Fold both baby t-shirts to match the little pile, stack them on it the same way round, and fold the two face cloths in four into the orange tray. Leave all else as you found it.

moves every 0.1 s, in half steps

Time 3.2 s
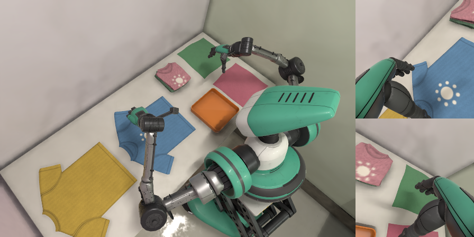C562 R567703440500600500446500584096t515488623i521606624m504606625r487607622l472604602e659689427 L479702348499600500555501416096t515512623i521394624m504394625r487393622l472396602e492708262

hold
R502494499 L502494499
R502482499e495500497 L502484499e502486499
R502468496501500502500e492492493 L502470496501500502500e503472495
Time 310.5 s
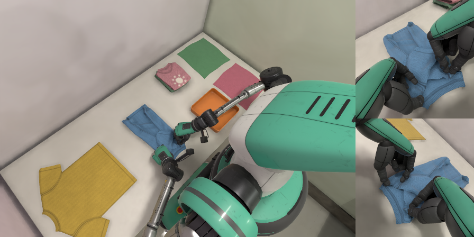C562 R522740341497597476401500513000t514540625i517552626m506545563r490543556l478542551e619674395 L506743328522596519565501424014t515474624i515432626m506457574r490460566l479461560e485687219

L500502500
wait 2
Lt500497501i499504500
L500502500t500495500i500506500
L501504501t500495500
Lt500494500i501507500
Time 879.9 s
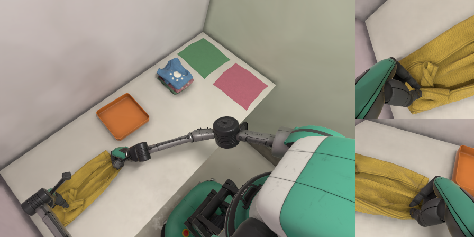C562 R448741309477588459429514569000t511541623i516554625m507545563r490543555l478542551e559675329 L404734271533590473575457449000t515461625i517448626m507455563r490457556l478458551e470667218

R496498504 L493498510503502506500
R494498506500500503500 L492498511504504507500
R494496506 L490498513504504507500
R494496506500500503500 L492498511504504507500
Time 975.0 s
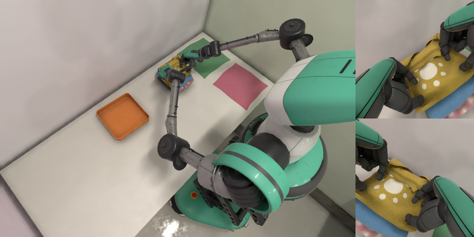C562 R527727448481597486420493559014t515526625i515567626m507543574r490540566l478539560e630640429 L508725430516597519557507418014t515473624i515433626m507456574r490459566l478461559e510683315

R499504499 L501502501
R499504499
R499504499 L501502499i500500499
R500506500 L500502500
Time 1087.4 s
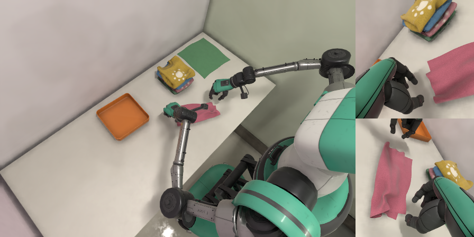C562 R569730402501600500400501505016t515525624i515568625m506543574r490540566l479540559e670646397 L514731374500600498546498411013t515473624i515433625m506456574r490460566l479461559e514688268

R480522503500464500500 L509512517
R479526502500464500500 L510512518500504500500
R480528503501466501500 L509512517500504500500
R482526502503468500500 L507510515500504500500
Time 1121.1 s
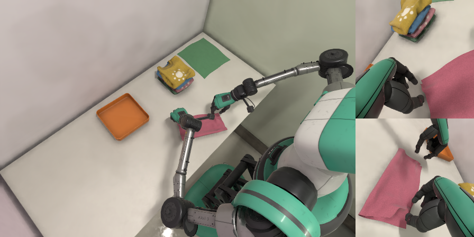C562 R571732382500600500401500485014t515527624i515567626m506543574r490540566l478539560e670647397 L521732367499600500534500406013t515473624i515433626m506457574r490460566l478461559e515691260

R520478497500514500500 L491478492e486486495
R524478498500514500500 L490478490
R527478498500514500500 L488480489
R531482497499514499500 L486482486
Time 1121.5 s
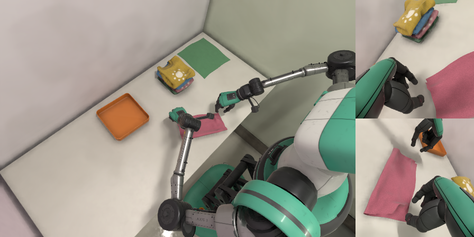C562 R576728382499600500400499495014t515527624i515567626m506543574r490541566l478539560e677645394 L519728365499600500534500406013t515473624i515433626m506457574r490460566l478461559e512689259

R531484497499514499500 L486484486
R531486497500514500500 L486486486
R528490499500512500500 L484490488
R524492498500508500500 L488492489
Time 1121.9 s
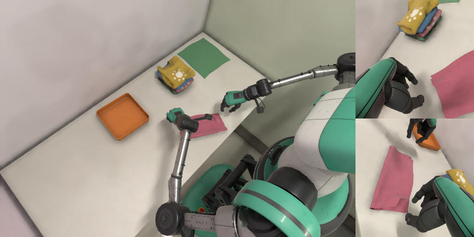C562 R582725382499600500400499505014t515527624i515567626m506543574r490541566l478539560e684643390 L516725362499600500534500406013t515473624i515433626m506457574r490460566l478461559e510687256

R516494498500506500500 L493494493
hold
hold
R500500500
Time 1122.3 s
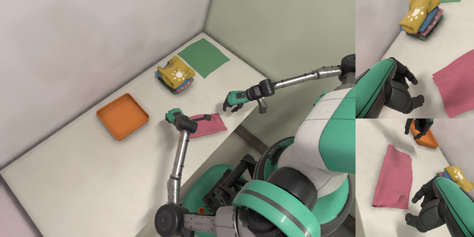C562 R584724382499600500400499507014t515527624i515567626m506543574r490541566l478539560e686643389 L515724362499600500534500406013t515473624i515433626m506457574r490460566l478461559e510687255

L500500500
R503498503t500497500i500503500 L501500499500504500500t500504500i500496500
R504496507500504500500 L506500500500510500500t500505500i500495500
R506494514500506500500i500502500 L509500503500518500500
R509492520500508500500 L511500503499524499500
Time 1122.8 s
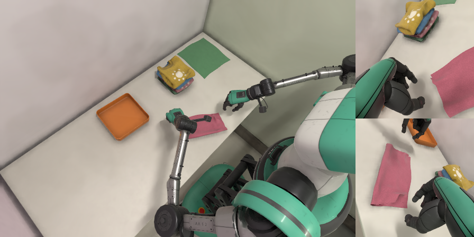C562 R584724383499600500400499510017t515524624i515570626m506543574r490540566l479539560e687643388 L516724362499600500527500404020t515477624i515429626m506457575r490460566l478461559e509686255

R512490525500510500500 L514498503500530497500
R512490528499514499500 L520498502501534499500
R512490531499514499500 L521500504500536500500
R512488531500514500500 L521500504500538500500
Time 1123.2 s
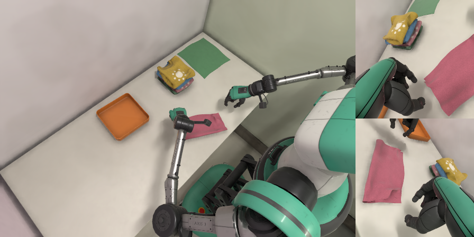C562 R587722389500600499402500518018t515524624i515570626m506543574r490540566l478539560e689641386 L520724362500600500504500400021t515478624i515428626m506457575r490460566l478461559e508684255

R511488532501514499500 L523498505501538499500
R509490531501514499500 L524498504501538499500
R508490530500514500500 L524500504501538499500
R508490530500514500500 L526500505501538499500
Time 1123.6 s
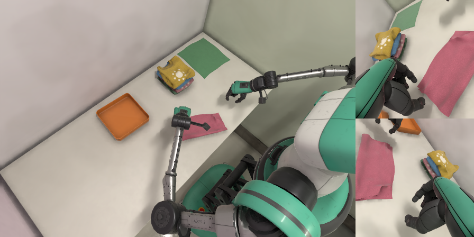C562 R588720395500600500404500528018t515524624i515570626m506543574r490541566l478539560e691641385 L525724364500600500477500403021t515478624i515428626m506457575r490460566l478461559e507683258

R509492531500514500500 L526500505500536500500
R508492532500514500500 L528498505500536500500
R506492531500514500500 L527500507500538500500
R505492530500514500500 L530502506499538499500
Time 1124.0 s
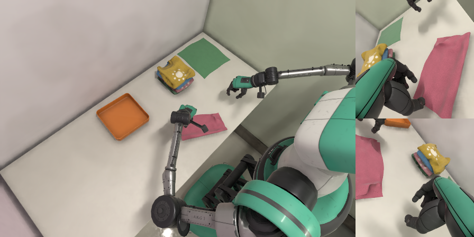C562 R590718402500600499407500537018t515524624i515570626m506543574r490540566l479539560e692640384 L530724365500600500452500412021t515478624i515428626m506457575r490460566l478461559e507682262

R505494527500514500500 L531504505499538499500
R505494527501514499500 L534506505500538500500
R502494527501514499500 L537510505500538500500
R501492528500514500500 L540510508500538500500
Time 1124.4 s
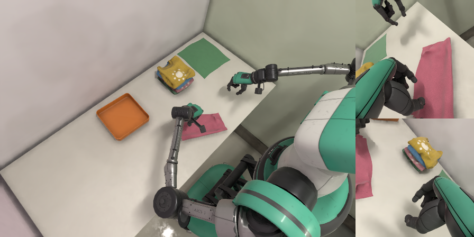C562 R590717407501600500411501546018t515524624i515570626m506543574r490540566l479539560e691640385 L537726366500600500431500428021t515478624i515428626m506457575r490460566l478461559e508682269

R501494528500514500500 L540512508500538500500
R501494528500514500500 L538516506499536501500
R499496530500514500500 L535518506499536501500
R499496533500514500500 L531520505500538500500
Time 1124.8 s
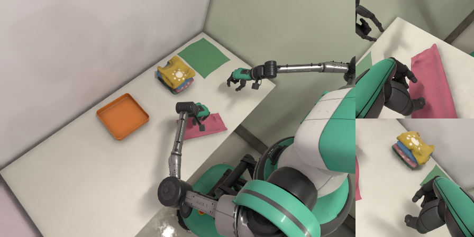C562 R590716413501600499416501555018t515524624i515570626m506543574r490540566l478539560e690640386 L545729368499600499414499449021t515478624i515428626m506457575r490460566l478461559e512682277

R498496534500514500500 L527522504500536500500
R498496537501514501500 L521524504500532500500
R495498540501514501500 L516524504500526500500
R495500543500516500500 L513528501500518500500
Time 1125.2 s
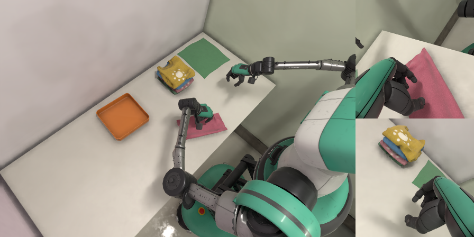C562 R589716421500600500422500563018t515524624i515570626m506543574r490540566l478539560e688641388 L550734369499600499405499470021t515478624i515428626m506457575r490460566l478461559e516682283

R494500541500514500500 L508528500500510500500
R494498535501512499500 L504526501e504500507
R493498524501508499500 L501516501501502501500
L500508500501502501500
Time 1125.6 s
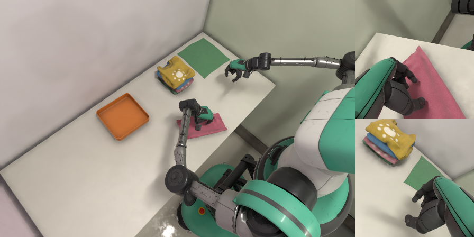C562 R588716428501600499428501569018t515524624i515570626m506543574r490540566l479539560e684642390 L551739369499600499403499475021t515478624i515428626m506457575r490460566l478461559e517683285

R500498503
hold
hold
hold
L499502501
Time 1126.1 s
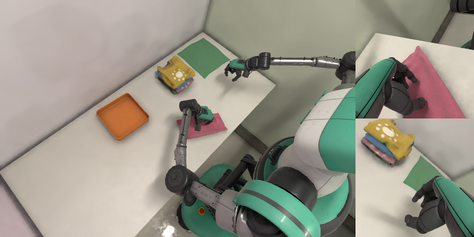C562 R588716429501600500428501570018t515524624i515570626m506543574r490540566l479539560e684642390 L551739369499600500403499475021t515478624i515428626m506457575r490460566l478461559e517683285

L500506503
L501510504
L499510504
L499510504
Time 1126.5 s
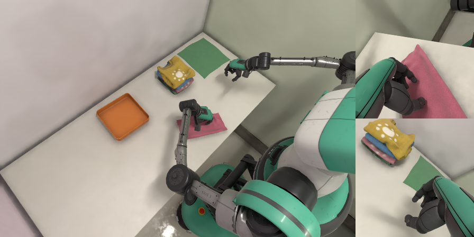C562 R588716429501600500428501570018t515524624i515570626m506543574r490540566l479539560e684642390 L551741370499600500403499475021t515478624i515428626m506457575r490460566l478461559e518683286

L499508504
L499506501
hold
hold
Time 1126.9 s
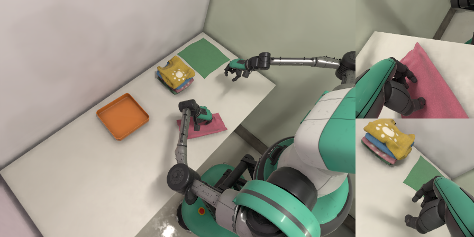C562 R588716429501600500428501570018t515524624i515570626m506543574r490541566l478539560e684642390 L551743371499600500403499475021t515478624i515428626m506457575r490460566l478461559e519683287

hold
L500502500
L500504500
L500506500
L501508499
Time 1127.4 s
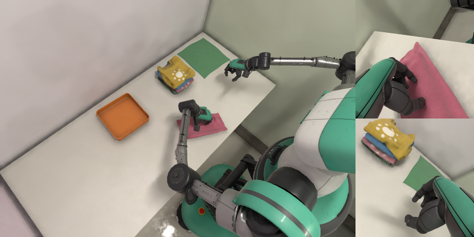C562 R588716429501600500428501570018t515524624i515570626m506543574r490540566l479539560e684642390 L551743371499600500403499475021t515478624i515428626m506457575r490460566l478461559e519683287

L501508499499498501500
L500508500
L499508499499500501500i499499500
hold
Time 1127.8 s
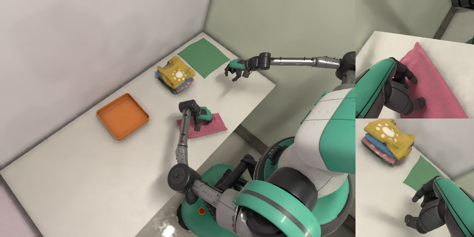C562 R588716428501600500428501570018t515524624i515570626m506543574r490541566l479539560e684642390 L551743371499600500403499475020t515478624i515429625m506457575r490460566l478461559e519684287

Li499498500
hold
Li500498500
hold
Li500497500
R500500500 Lt500495500i500503500
hold
Lt500495500
Lt500495500i500503501
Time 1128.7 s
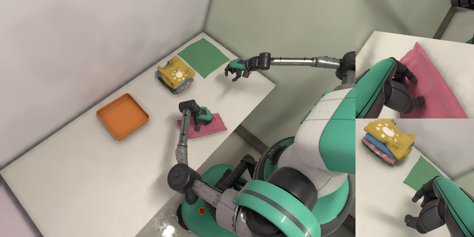C562 R588716428501600500428501570018t515524624i515570626m506543574r490540566l479539560e684642390 L551743371499600500403499475016t515474624i515430625m506457574r490460566l478461559e519684287

Lt500495500i500503500
Lt500495500i500504500
Lt500495500i500506500
Lt500496500i500505500
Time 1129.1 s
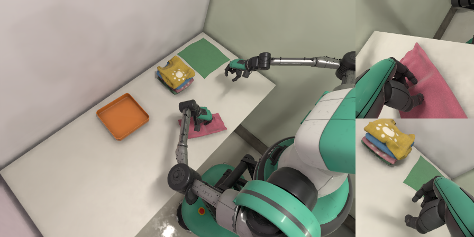C562 R588716428501600500428501570018t515524624i515570626m506543574r490540566l479539560e684642390 L551743371499600500403499475010t515469625i515432625m506457574r490460566l478461559e519684287

Lt500495500i500505500
Lt500495500i500506500
L497506497t500495500
Lt500495500i501506500
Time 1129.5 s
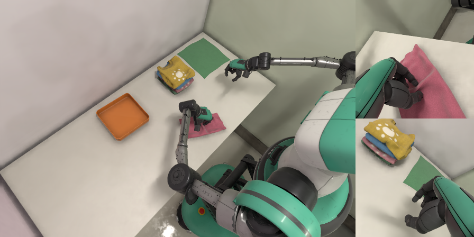C562 R588716428501600500428501570018t515524624i515570626m506543574r490540566l479539560e684642390 L551743371499600500403499475002t515464625i515438626m506457574r490460566l478461559e519684287

Lt500495500i501506500
L499508499t500494500i501506500
Lt500493500i501507500
Lt500493499i501507499
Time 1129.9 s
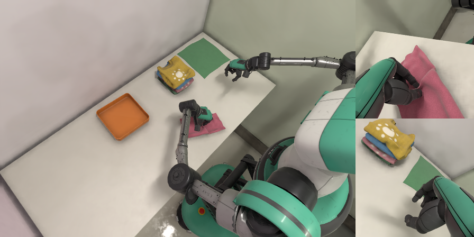C562 R588716428501600500428501570018t515524624i515570626m506543574r490541566l479539560e684642390 L551743371499600500403499475000t515460626i516443627m506457574r490460566l478461559e519684287

L496508499i500503499
Lt501484494i502516494m500500498r500499499l501500499
L497508497t503474489i505527488m500500497r500500497l501500497
L497506497t504466483i507536482m500500497
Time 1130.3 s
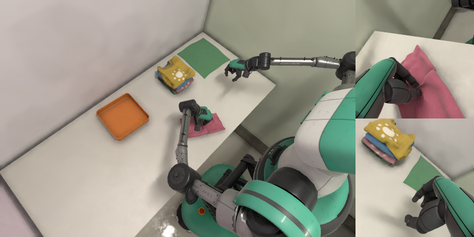C562 R588716428501600500428501570018t515524624i515570626m506543574r490540566l479539560e684642390 L551743371499600500403499475000t515458625i516443626m506457573r490460565l479461558e519683287

Lm500500497r500500497
L497508497m500500497r500500497l501499498
Lm500500497l501499498
L497508497m500500497r500500497l500499498
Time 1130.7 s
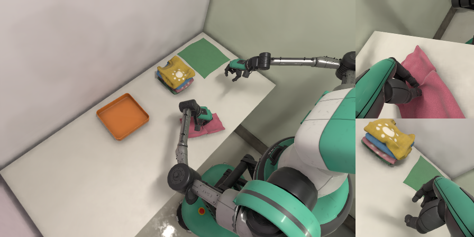C562 R588716428501600500428501570018t515524624i515570626m506543574r490540566l479539560e684642390 L551743371499600500403499475000t515459625i516444627m506457569r490460561l479460555e519683287

Lm500500497r500500497l500500498
Lm500500497l500500498
Lm500500497r500499497l500499498
Lm500500497l500499498
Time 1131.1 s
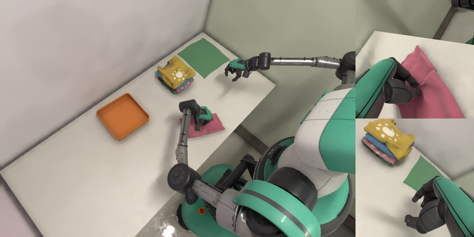C562 R588716428501600500428501570018t515524624i515570626m506543574r490541566l479539560e684642390 L551743371499600500403499475000t515459625i516444627m506456566r490460558l479460553e519683287

L497506497m500499498
Lm500499498r500499499l500499499
L497508497m500499499
Lr499498499
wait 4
L499498499
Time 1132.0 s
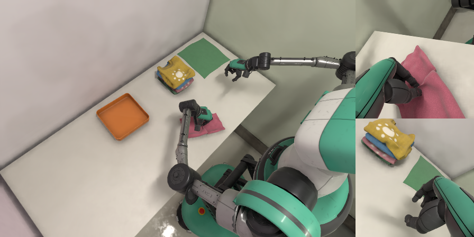C562 R588716428501600500428501570018t515524624i515570626m506543574r490540566l479539560e684642390 L551743371499600500403498475000t515459625i516444627m506455563r490457556l478458551e519683287

L497494497
L496486499
L497478500
L500470500
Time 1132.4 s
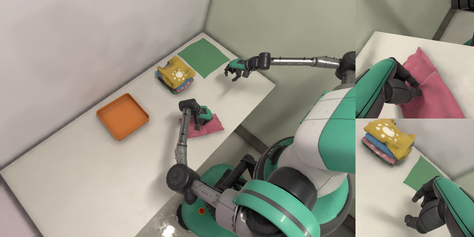C562 R587716428501600500428501570018t515524624i515570626m506543574r490540566l479539560e684642390 L550740371498600499403498475000t515459625i516445627m506455563r490457556l478458551e518683286

L499466499
L499466499
L499466499
L499466499
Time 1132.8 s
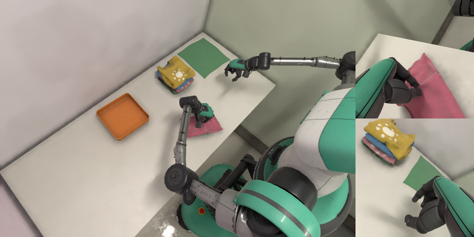C562 R588716428501600500428501570018t515524624i515570626m506543574r490540566l479539560e684642390 L550734370498600500403498475000t515459625i516445627m506455563r490457556l478458551e516681286

L499466499
L497466500
L497466500
L496466499
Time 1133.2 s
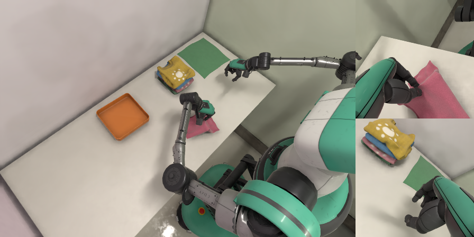C562 R588716428501600500428501570018t515524624i515570626m506543574r490540566l479539560e684642390 L550727370498600500403498475000t515459625i516445627m506455563r490457556l478458551e515679286

L496468499
L496466499
L494466497
L493466499
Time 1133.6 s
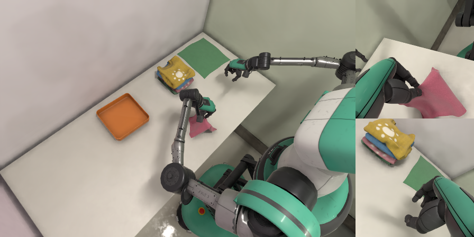C562 R588716428501600500428501570018t515524624i515570626m506543574r490540566l479539560e684642390 L549720370498600499403498475000t515459625i516445627m506455563r490457556l478458551e513677286

L494468500
L496470499
L496472499
L496478499
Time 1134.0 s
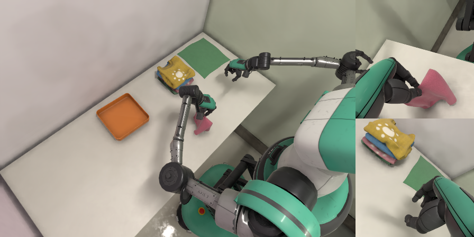C562 R588716428501600500428501570018t515524624i515570626m506543574r490541566l479539560e684642390 L548714370498600499403498475000t515459625i516445627m506455563r490457556l478458551e512675286

L496484499
L499490499
hold
hold
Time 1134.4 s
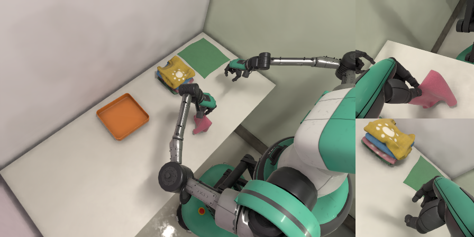C562 R588716428501600500428501570018t515524624i515570626m506543574r490541566l479539560e684642390 L547711370498600499403498475000t515459625i516445627m506455563r490457556l478458551e511674286

L500500500
hold
hold
hold
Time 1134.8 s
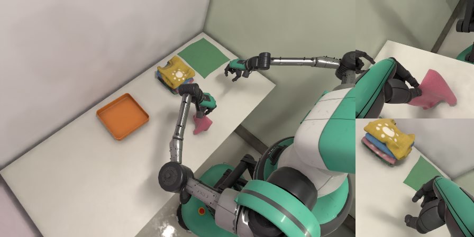C562 R588716428501600500428501570018t515524624i515570626m506543574r490540566l479539560e684642390 L547712370498600499403498475000t515459625i516444627m506455563r490457556l478458551e511674286

hold
hold
L494496497500494500500
L490492493500490500500e487496485
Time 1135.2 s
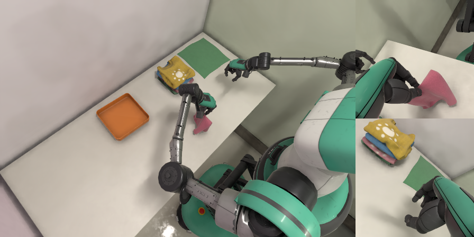C562 R588716428501600500428501570018t515524624i515570626m506543574r490540566l479539560e684642390 L547711370498600499404498474000t515459625i516445627m506455563r490457556l478458551e511674286

L483490489500484497500e483496475
L479488488500478497500
L474486486501474499500
L476484485501472499500
